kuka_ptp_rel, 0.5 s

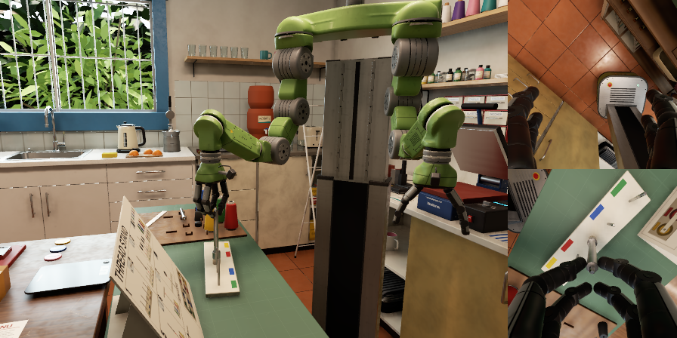R joints 13 0 26 89 115 154 110, 471 -285 175, 0 0 -100, 99 -13 0, 13, tips 18 -14 147, 18 15 147, -18 9 147, -18 -9 147. L joints 18 -39 64 90 64 -153 136, 358 288 207, 0 0 -100, 0 -100 0, 126, tips 18 74 147, 18 -74 147, -18 -74 147, -18 74 147. Torso joints 847. Base. Camera 1263 288 484, -86 -47 -18, -48 88 1

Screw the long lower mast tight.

R: PTP_REL {A1 0.26, A2 -0.13, A3 0.17, A4 0.03, A5 -0.08, A6 0.12, A7 -0.34}
R: GRIP(0.0)
R: SET_thumb({thumb_x 0.0, thumb_y 35.3, thumb_z -21.7})
R: SET_index({index_x 0.0, index_y -45.8, index_z -33.5})
R: SET_middle({middle_x 0.0, middle_y -42.7, middle_z -36.3})
R: SET_ring({ring_x 0.0, ring_y 42.8, ring_z -35.5})
L: PTP_REL {A1 -0.02, A2 -0.12, A3 0.01, A4 0.13, A5 -0.02, A6 0.01, A7 0.01}
